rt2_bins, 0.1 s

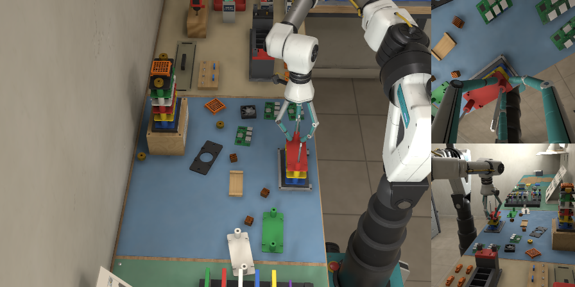R 266 -190 97, -4 15 -99, -93 -38 -3, 28, tips 0 -20 199, 18 10 199, -18 10 199. Base. Camera 435 868 1283, 5 -65 -76, -100 -4 -2

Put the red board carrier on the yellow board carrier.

0 128 128 128 128 128 128 210 128 127 129 128 128 128 127 128 129 128 128 128
